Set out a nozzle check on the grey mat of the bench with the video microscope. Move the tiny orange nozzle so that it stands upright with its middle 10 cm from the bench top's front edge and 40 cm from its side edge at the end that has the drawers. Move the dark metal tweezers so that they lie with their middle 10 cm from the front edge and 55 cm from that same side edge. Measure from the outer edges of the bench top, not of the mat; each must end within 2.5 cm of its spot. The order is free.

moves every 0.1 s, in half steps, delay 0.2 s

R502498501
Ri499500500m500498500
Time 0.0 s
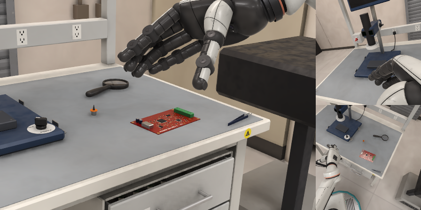C519 R505545427445564447430499571136t521485675i530648677m506649678r482650673l460647646e648477386

Ri497500500m500473498r500485502l500497502
Ri494500500m501437479r501441491l502469509
Ri493500499m502423446r502417458l509424494
Rm503446440r503431425l510415454
Rm502478458r502470435l506447436
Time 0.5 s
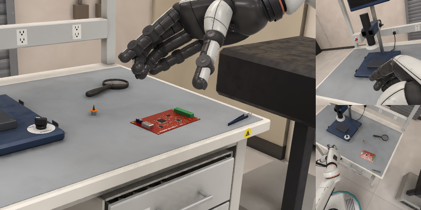C519 R505545427445564447430499571109t521484675i524647677m507583653r483587660l464607655e648477386

Rm501496484r501494467l501487452
Rm500499491r501500492l500501479
Ri500501500m500500493r501500497l501501493
R506504507t500506501i500496500m500500495l501500496
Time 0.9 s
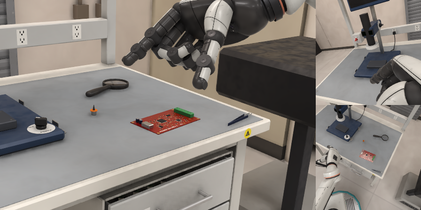C519 R505545427445564447430499571097t521484675i522643678m509562610r486557596l469555589e648477386

R514510519t500511501i500490500
R524518537t500513501i500488500
R532524556499498502500t500513500i500489500
R541530570497498501500t499512500i499488500
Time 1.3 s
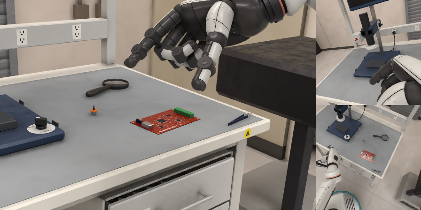C519 R506547430445564447430498571084t522493676i522635678m509562605r486557594l470555585e646476385

R547536581497498503500t499512500i499488500
R550538586494498504500t500513500i500489500
R551538589493498506500t500512500i500489495
R550536586493496506500t500510499i500488488
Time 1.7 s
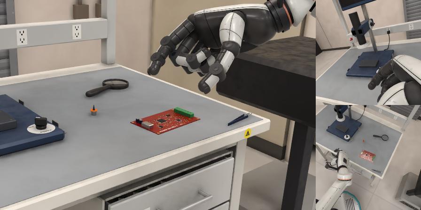C519 R515554445444562445429498570061t521509677i521620678m509562605r486557594l470555585e633473388

R552536587494496504500t500509494i501488480
R550538586495496502500t501510486i502489484
R550538586495498502500t501508483i502490491
R548536586498498499500t500502492i501492498
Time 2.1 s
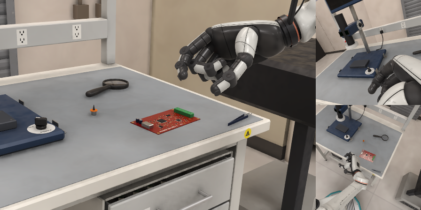C519 R527562466443557441427498569035t522525670i523601659m509562605r486557594l470555585e622472406

R549536584501496496500t501505491i501496499
R549534584507496494500t502510494i500497500
R549534584510498491500t500502500i500498499l500501499
R547534583513498488500t500505501i501491497m500500497r500501497l501501497
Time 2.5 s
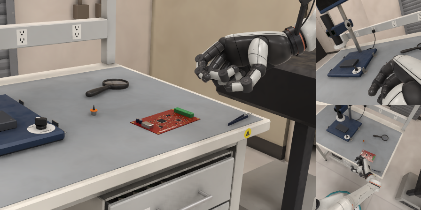C519 R536569483445557440426499567025t523531658i524594656m509562605r486557594l470555585e618474425

R546534580515496484500t500500499i500499500m500500501r499500500l501500500
R546534580517498483500t502506496m500500501
R546532579520498482500t501504496i500498500m500500501r500500501l500499500
R544532578522498483500t501509496i502490496m500500496r500500496l500500496
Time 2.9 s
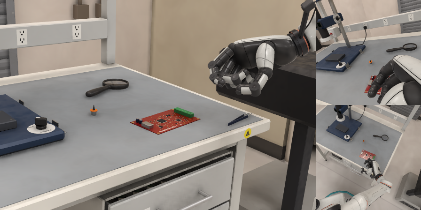C519 R546578502452567444424500565018t523537656i525590656m509561604r486557593l470556584e618479437

R544536580522498483500t500501500i500500499m500500501r500500501l500501500
R544540578519498484500i499505502r500500502l500500502
R543542577517500485500t500497502
R537542569515500489500
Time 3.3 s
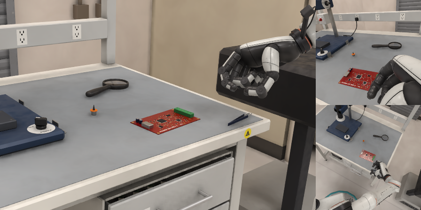C519 R556586520461580453423500564011t524543653i525588654m509561604r486557592l470556583e619483447

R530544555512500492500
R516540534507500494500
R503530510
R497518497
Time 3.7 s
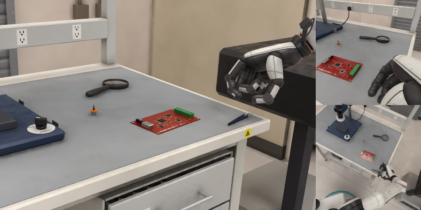C519 R564598535468586460422500563015t524540654i524592657m509562606r486557594l469555585e620490456

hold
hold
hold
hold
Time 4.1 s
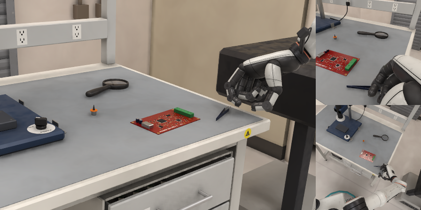C519 R564600535468586460422500563015t524540654i524592657m509562606r486557594l469555585e619490457

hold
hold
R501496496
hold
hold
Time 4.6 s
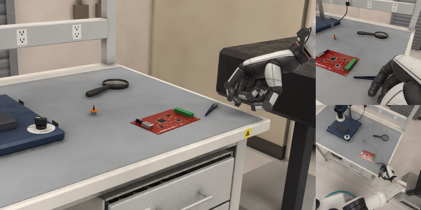C519 R564600535468586461422500563015t524540654i524592657m509562606r486557594l469555585e619490457

R501496498
R495486502
R487476510500498500500
R474472526499496502500
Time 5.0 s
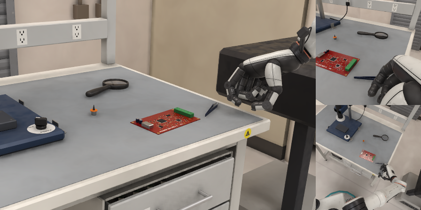C519 R563599535468586461422500563015t524540654i524592657m509562606r486557594l469555585e619490457

R462476543497494503500
R448488555497492501500
R440498558502490501500
R445514541504492500500
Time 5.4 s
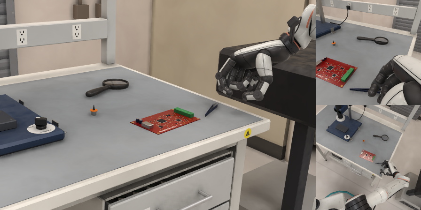C519 R555595544470585458420501559015t524540654i524592657m509562606r486557594l469555585e616496463

R455526521504496500500
R471526502504498500500
R486520492
R497508492
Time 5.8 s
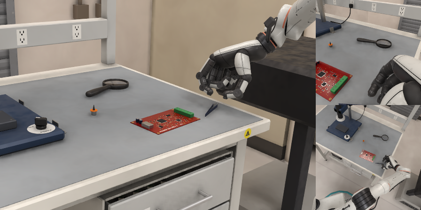C519 R545599549473586457416501555015t524540654i524592657m509562606r486557594l469555585e611503470

hold
hold
hold
R501500496503500499500t500502500i500499500
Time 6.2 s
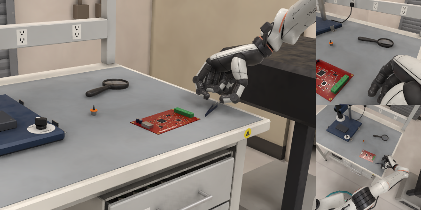C519 R544601549473587458417500555015t524540654i524592657m509562606r486557594l469555585e610503469

R501504492505502498500
R500504489508502497500
R500506489509500495500
R500506489509500495500
R500506489509500495500
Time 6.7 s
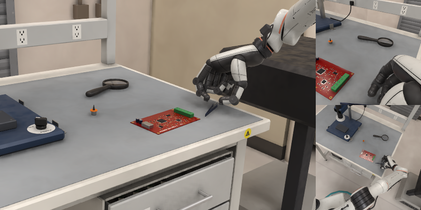C519 R544602548474589462417500556013t524542654i524592657m509562606r486557594l469555585e610500467

R498506493506500496500
R497506497
R498508499
R498508499
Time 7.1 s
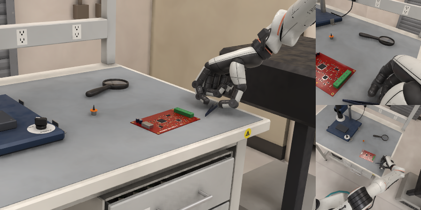C519 R544604547477591466417500556013t524542654i525592657m509562606r486557594l469555585e609499465

R496508500
R496508500
R498508499
R498508499
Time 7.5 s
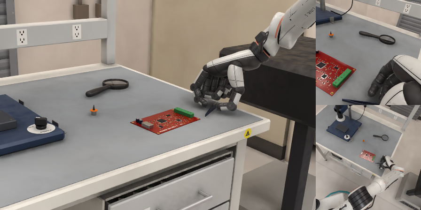C519 R543606547477591466417500556013t524542654i525592657m509562606r486557594l469555585e608500466

R503498499
R503496497
hold
hold
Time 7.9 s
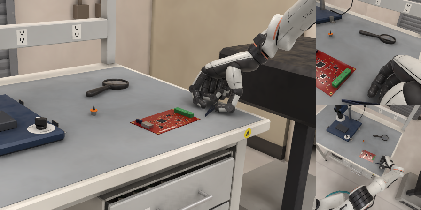C519 R542607547477591466417500556012t524542654i525591656m509561606r486557594l469555585e608500466

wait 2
Ri500498500
Rt500504500i500495500
hold
Rt500504500i501495500
Rt500503500i501495500
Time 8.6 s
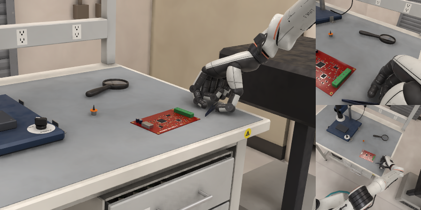C519 R542607547477591466417500556007t524546654i525587657m509561606r486557594l469555585e608500466

Ri501495500
Rt500503500i500495500
Rt500503500i500495500
Rt500504500i500495500
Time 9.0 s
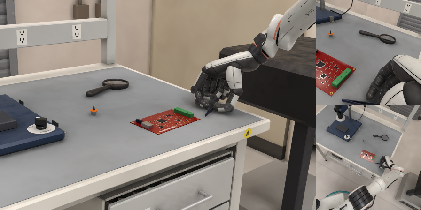C519 R542607547477591466417500556002t524548655i526582657m509561606r486557594l469555585e608500466

Rt500504500i501494500
Rt500504500i501494500
Rt500501499i500498498m500500499r500500499l501500499
Rt500503497i500497496m500500496r500501497l501501497
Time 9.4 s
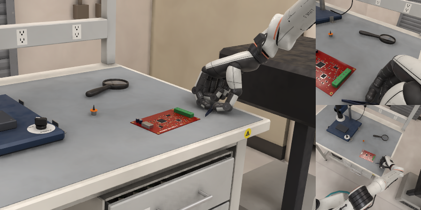C519 R542607547477591466417500556000t524551655i526578658m509561606r486557594l469555585e608500466

Rt501506496i501494495m500499495r500500496l501501496
Rm500500495r500500496l501501496
R503492499t501507497m500500495r500500496l501501496
R503484499t501505498i501495498m500500495r500500496l501501497
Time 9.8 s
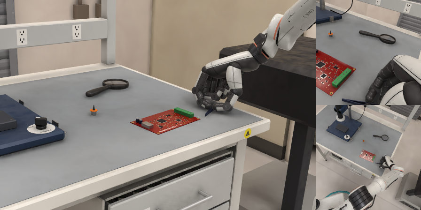C519 R542607547477591466417500556000t524551654i526577656m509561600r486557590l470556580e608500466

R503474499t500503499i500497499m500500496r500501496l500501497
R501470496m500500496r500501496l500501497
R501476498m500501497r500501496l500501497
R501488498m500501497r499501497
